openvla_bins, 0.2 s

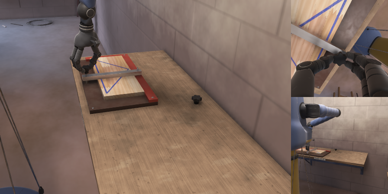R -277 -142 1409, -11 83 54, -74 30 -61, 32, tips 0 -27 176, 15 27 178, -15 26 178. Base. Camera 1475, 2 -88 -48

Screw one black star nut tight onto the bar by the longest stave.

128 123 126 128 128 128 28 128 128 128 128 128 128 128 128 128 128 128 128
